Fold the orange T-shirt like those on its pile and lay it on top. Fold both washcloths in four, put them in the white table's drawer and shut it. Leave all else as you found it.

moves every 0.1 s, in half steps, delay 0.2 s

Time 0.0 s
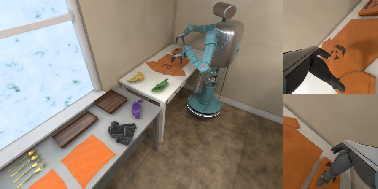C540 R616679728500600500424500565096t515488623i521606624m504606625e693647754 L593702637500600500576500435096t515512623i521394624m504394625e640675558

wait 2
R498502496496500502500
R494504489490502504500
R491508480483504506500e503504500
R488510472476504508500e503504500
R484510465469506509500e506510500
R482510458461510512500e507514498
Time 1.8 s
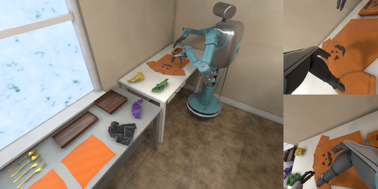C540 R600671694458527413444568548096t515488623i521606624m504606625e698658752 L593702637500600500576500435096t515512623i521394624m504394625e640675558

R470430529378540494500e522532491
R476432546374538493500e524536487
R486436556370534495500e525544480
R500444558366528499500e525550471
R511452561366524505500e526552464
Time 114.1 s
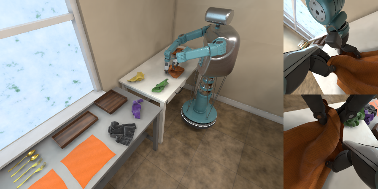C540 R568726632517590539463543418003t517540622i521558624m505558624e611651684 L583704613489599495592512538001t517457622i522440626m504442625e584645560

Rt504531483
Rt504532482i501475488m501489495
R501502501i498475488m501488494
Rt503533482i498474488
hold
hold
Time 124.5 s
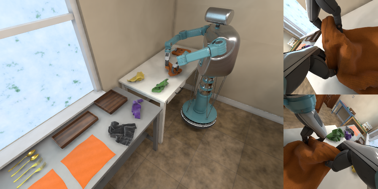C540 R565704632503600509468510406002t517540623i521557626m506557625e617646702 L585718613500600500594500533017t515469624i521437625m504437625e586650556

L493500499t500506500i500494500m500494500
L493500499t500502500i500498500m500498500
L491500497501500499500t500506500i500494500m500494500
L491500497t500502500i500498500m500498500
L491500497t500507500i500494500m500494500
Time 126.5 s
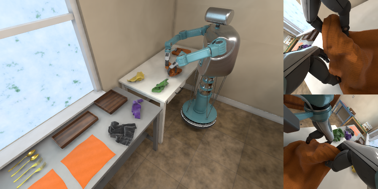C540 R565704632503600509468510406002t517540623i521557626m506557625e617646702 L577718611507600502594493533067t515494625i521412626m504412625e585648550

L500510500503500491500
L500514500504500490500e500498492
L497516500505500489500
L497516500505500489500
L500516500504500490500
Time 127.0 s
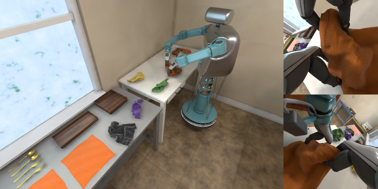C540 R565704632503600509468510406002t517540623i521557626m506557625e617645702 L578721611514599505593485533074t515498624i521409626m504408625e585648548

L501514501504500490500
L501512501503500491500
L500510500t500499500i500501500m500502500
L500506500500500497500t501493500i500503500
L503504500t501483500i499509500m500506500
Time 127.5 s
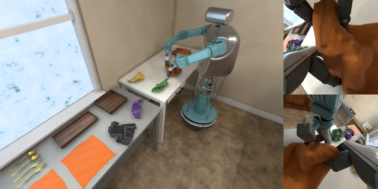C540 R565704632503600509468510406002t517540623i521557626m506557625e617645702 L578725612523597508591476532074t515498624i521409626m504408625e585650546

L504502501t502471497i499518499m500510499
L506502503t502471495i499520498m500513498
Lt501482496i500515498m500513499
L504502501t500494499m500509500
L506502503t499506501i500499500m500502500
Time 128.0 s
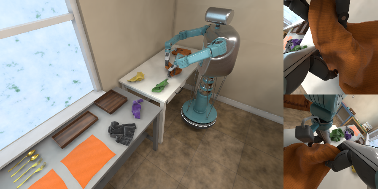C540 R565704632503600509468510406002t517540623i521557626m506557625e617645702 L579725612524597508591475532027t517467621i520429624m504421624e586650546

L507500504t499512503i500495501m500499501
L506500503t499521503i501487502m500492501
L506502503t499511502i501495501m500499501
L506502503t499511501i500493500m500495500
L506500503t500503500i500499500m501500500
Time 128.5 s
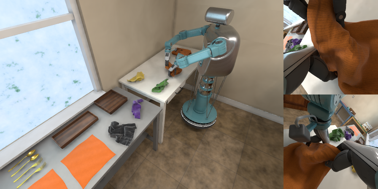C540 R565704632503600509468510406002t517540623i521557626m506557625e617645702 L580726612524597508591475533042t516480624i521424625m504422625e586651547

L506500503t500503500i500498500m500498500
L506502503t500499500i500501500m500501500
L504502501
L504500501t500497500i500503500m500503500
L504500501t500491499i500506500
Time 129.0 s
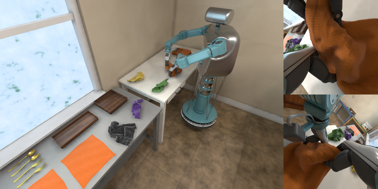C540 R565704632503600509468510406002t517540623i521557626m506557625e617645702 L582726613524597508591475532048t515485624i521421625m504421625e586652548

Lt501481497i500512499m500506499
L501500501t502478495i500514497m500507498
Lt501487497i500509498m500506499
Lt500498500i500503500m500504500
Lt499505502i500499501
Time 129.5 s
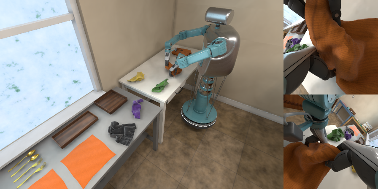C540 R565704632503600509468510406002t517540623i521557626m506557625e617645702 L582726613524597508591475532017t517465621i521435623m504429624e586652548

Lt499506502i500498501
Lm500501501
Lt500503502
Lt500503501
hold
Lm500501500
Li500499501
L503502500t500501501
L504502501t500502501
L506502503
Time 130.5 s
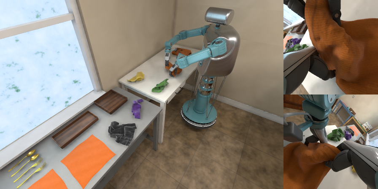C540 R565704632503600509468510406002t517540623i521557626m506557625e617645702 L582726613524597508591475532023t515471624i521433625m504433625e586652548

L507502504t500499500i500502500m500501500
L510502504t500495499i500503499
L510502504t501490497i500506498m500503499
L507502504t501484495i500510497m500505498
L507502504t502480493i499513496m500507498
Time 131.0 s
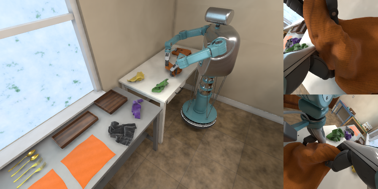C540 R565704632503600509468510406002t517540623i521557626m506557625e617645702 L584727614524597508591475532020t515470624i521435625m504434625e586653549

L506502503t503475489i499517494m500509497
L504502501t503476488i499518493m500509497
L504502501t503476488i499520492
L504500501t503476487i499521491m501506498
L503500503t503476488m501506498
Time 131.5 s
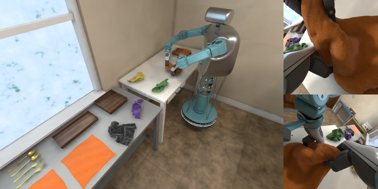C540 R565704632503600509468510406002t517540623i521557626m506557625e617645702 L586727615524597508591475533000t516457620i521441624m504443622e587653550

L503500503m500507498
hold
L503500500t504477488i502521491
Lt505474487i502523491m501507497
L501500501t504472485i499525489m501509496
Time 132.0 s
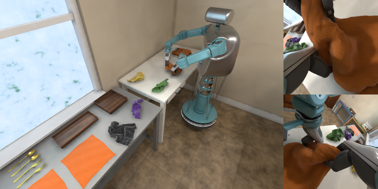C540 R565704632503600509468510406002t517540623i521557626m506557625e617645702 L586727615524597508591475532000t515457621i519440624m504444623e587654551

L501500501t505472485
Lt507471484i502526488m501510496
hold
Lt506471483i500527487
Lm500511495
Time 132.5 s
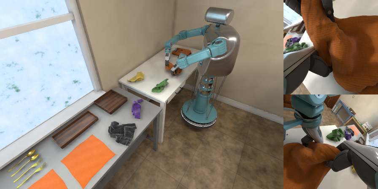C540 R565704632503600509468510406002t517540623i521557626m506557625e617645702 L587727616524597508591475532000t514455621i520441625m504444624e587654551

Lt505470483
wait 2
Li497527487
L501500501
L501496501500500503500
L503492500499500504500i496527487
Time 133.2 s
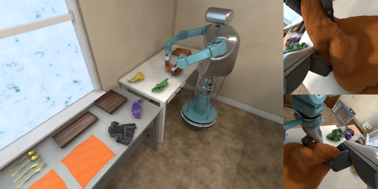C540 R565704632503600509468510406002t517540623i521557626m506557625e617645702 L587727616524597508591475533000t515455621i523441625m504445624e587654551

L501488499497500506500e494488506
L503482500499500507500m501511495
L503478500497500509500t506469482
L503476500496500510500i496527486
L503472500495500511500
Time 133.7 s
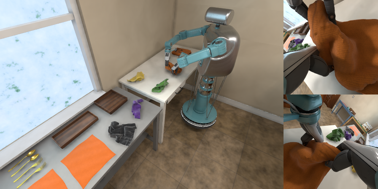C540 R565704632503600509468510406002t517540623i521557626m506557625e617645702 L587724615519598507592480533000t514455622i523442626m503446624e586652552

L504470501495500511500i496528486
L504470501496500513500
L506468500496500513500
L504468498495500511500
L503470500495500511500m501511494
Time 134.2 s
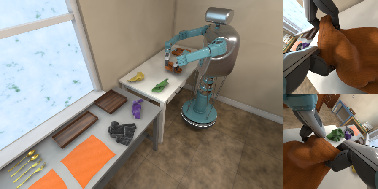C540 R565704632503600509468510406002t517540623i521557626m506557625e617645702 L588716615508600503594492534000t514455622i522442626m503446624e586650555

L503470500496500513500e496482521
L506472500496500513500m502511494
L504474498495500511500t506468482
L503478500496500510500
L501482501497500506500e498484514
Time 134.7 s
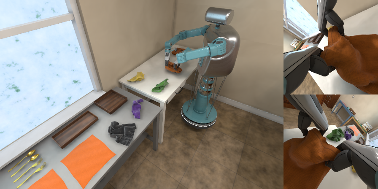C540 R565704632503600509468510406002t517540623i521557626m506557625e617646702 L589708615496600499594504534000t514455622i522442626m504446624e585646560

L501486501497500506500e496478516
L501490501e496478513
L501494499e499486507
hold
L500500500
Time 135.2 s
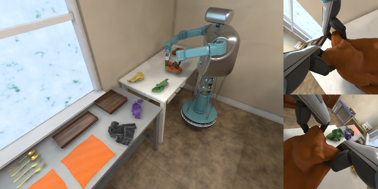C540 R565704632503600509468510406002t517540623i521557626m506557625e617646702 L589704615491600497594510534000t515454622i523442626m505445625e584642563

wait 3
R500498500 L501498501
R500494503499500501500 L501494501
R500488508496502502500 L502488504e497486506
R500484511493502502500 L502484504e496478510
R502480516493502502500 L502480507e497474511
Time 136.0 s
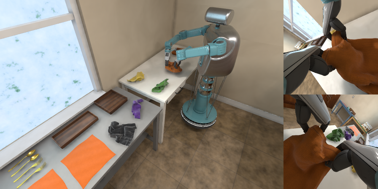C540 R565703632503600509468509406002t517540623i521557626m506557625e617645703 L589703615491600497594509534000t515454622i523442626m505445625e584641564

R500476517492502503500 L502476507e497472511
R500472520492502503500 L502472507e498462514
R503472520490502502500 L502472507e498456517
R502468521489504503500 L500470508e500450520
R501470523490504504500 L502468510e502448518
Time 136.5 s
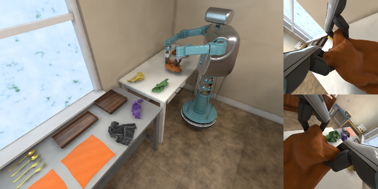C540 R565698636501600502466502406002t517540623i521557626m506557625e620644708 L589698617491600497594510534000t515454622i523442626m505445625e583633567

R501468523492504503500 L500468508e503450514
R502470521492504503500 L500470508e503452511
R502472521492504503500 L497470506e504464510
R502474521493504502500 L497472506
R502474518496504502500 L496474507499502501500
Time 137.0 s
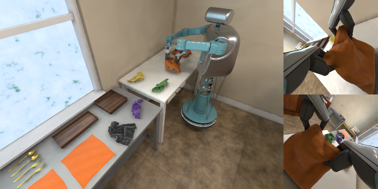C540 R565689641497600494463493407002t517540623i521557626m506557625e626642715 L590690619491600497594510534000t515454622i523442626m505445625e584620571

R503474517497506503500 L497476506499504501500
R503476520497508503500 L496476507500506503500e501478499
R503476520496508502500 L496474507500506503500e504466501
R503474520496510502500 L496474507500508503500e507462504
R505474518499512501500 L496474507500512503500e507466501
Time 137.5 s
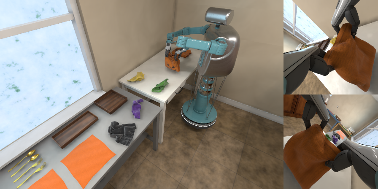C540 R566682646494599489459488410002t517540623i521557626m506557625e630641721 L589683621490599496594511531000t515454622i523442626m505445625e584614571

R505476518499512501500 L495476509500514503500e506470497
R503476520497512500500 L493476507500514503500
R503476520496514502500 L492476509499514504500
R503478520496514502500 L492476509499514504500
R503478517497512500500m499487493 L492476509499516504500
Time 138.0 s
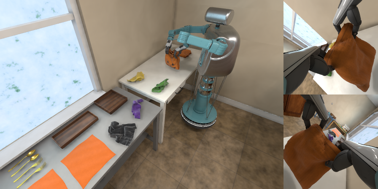C540 R567676651492599488450485415002t517540623i521557626m506557625e635637725 L587676623487599498597513521000t515454622i523442626m505445625e585606571

R503478517499514501500 L492478506500516503500
R502478516499514501500 L492480506500514503500t506468481
R500480514499512501500t504535480 L490482507500512503500
R499484513496512502500 L489482509500514503500
R499484513496514502500 L489484509500514503500
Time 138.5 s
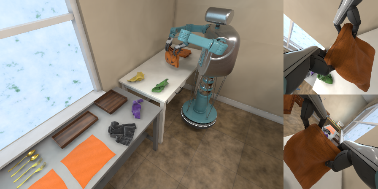C540 R567670656489598487439483423002t517540623i521557626m504557625e639635729 L585670625483599499598517508000t515454622i523442626m505445625e586601568

R499484513499514501500 L487484507500514503500
R497482511499514501500 L485482505502514504500
R497484511497514503500 L483484503502514504500
R497484511497514503500 L482484505500514503500e495500476
R497484511499514501500 L480486503500514503500
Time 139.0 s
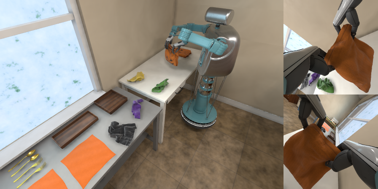C540 R567665660486598486430480431002t516540623i521557626m504557625e642633731 L581665627480598501598520495000t515454622i523442626m505445625e586598564

R499486510499514501500 L477486503500514503500
R497488509497514503500 L479488502500514503500
R497488509497514503500 L479486502500512503500
R497488509499512501500 L479488502500512503500
R495490509500512503500 L477490503503514503500
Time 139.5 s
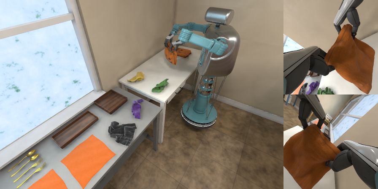C540 R566661662482597486422477441002t516540623i521557626m504557625e645632733 L576661628478597504596522482000t515454622i523442626m505445625e585597557

R495490509500512503500 L480492503503514503500
R496492507499514501500 L480492503501512501500
R494492506499514501500 L482492505501512501500
R494494506499512501500 L480492506500512503500
R494494503499512501500 L479494505500514503500
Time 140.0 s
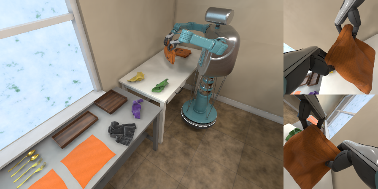C540 R565659665479597487416475451002t516540623i521557626m504557625e646631733 L570659629477597507593525472000t515454622i523442626m505445625e584597551

R494494506500512503500 L479494505501514501500
R494494506500514503500 L477496503501514501500
R494494506499514501500 L478496506501512501500
R493496504499514501500 L478496506501512501500e501498484
R493496504500512503500 L478494506501514501500
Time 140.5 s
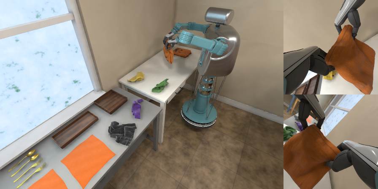C540 R563657666476596489412473461002t516540623i521557626m504557625e645631733 L565657631476596511588526460000t515454622i523442626m505445625e584598546

R496496504500512503500 L477494503501514501500
R496494504499512501500 L477494503501512501500
R493496504499512501500e494494497 L479496505501512501500
R493496504500512503500m501486493 L480496506501510501500
R496496504501510501500 L483498503501510501500
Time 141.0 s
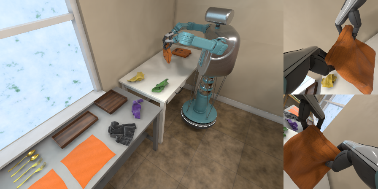C540 R562656668473596492408472472002t515540623i521557626m504557625e644631733 L558656632476596514582528451000t515454622i523442626m505445625e584598542

R497498503500508500500 L486498503501510501500
R497498503499506501500 L487498505501508501500
R497498503500506500500 L489498503501506501500
R497498503500506500500 L493498502
L496498502500502500500
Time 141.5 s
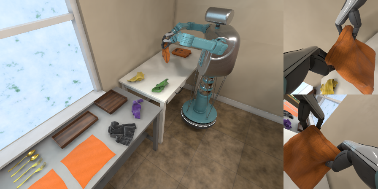C540 R560655668471596494407470480002t515540623i521557626m504557625e643631732 L554655634476596517577529444000t515454622i523442626m505445625e584600540

hold
L500500500
hold
hold
hold
hold
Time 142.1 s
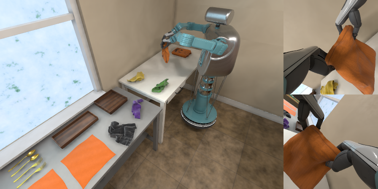C540 R560655669471596494406470483002t515540623i521557626m504557625e642631732 L553655634476596518576530442000t515454622i523442626m505445625e584600539

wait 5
Re499512499
Re496534493
Re494552486
Re492558482
Re491560478
Re491562472
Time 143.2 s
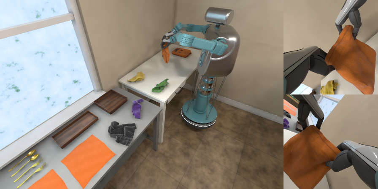C540 R560655669471596494406470483002t515540623i521557626m504557625e642637730 L553655634476596518576530442000t515454622i523442626m505445625e584600539

Re491562466
Re489562462
Re488564455
Re486562448
Re491544461
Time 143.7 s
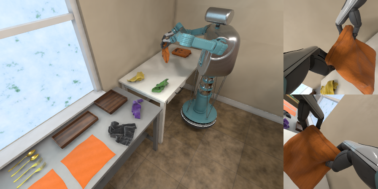C540 R560655669471596494406470483002t515540623i521557626m504557625e639653722 L553655634476596518576530442000t515454622i523442626m505445625e584600539

hold
hold
hold
hold
hold
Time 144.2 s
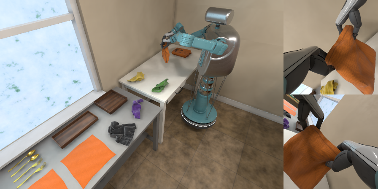C540 R560655669471596494406470483002t515540623i521557626m504557625e637662715 L553655634476596518576530442000t515454622i523442626m505445625e584600539

B500500498
B500498490
B499495477
B498492464
B498490453
R501500501 B497488444
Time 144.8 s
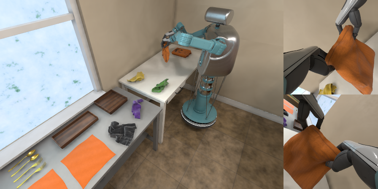C540 R563655676471596496405470487002t515540623i521557626m504557625e641662717 L555655641477596519573530439000t515454622i523442626m505445625e582600543

B497487437
B496486431
B496485427
B496485426
B496485428
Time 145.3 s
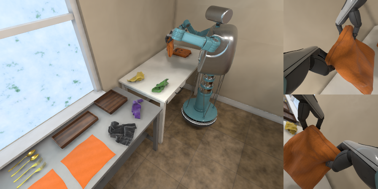C540 R587655708471596503405470510002t515540623i521557626m504557625e671662729 L571655677483596524557529423000t515454622i523442626m505445625e574600573

B497486431
B497487436
B497488443
B498490453
B498492463
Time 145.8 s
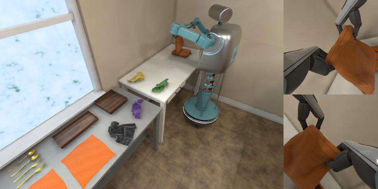C540 R622655737472595511411470535002t514540623i521557625m504558625e709662735 L598655711489596527534529411000t515454622i523442626m505445625e574600611

B499495475
B500498488
hold
hold
hold
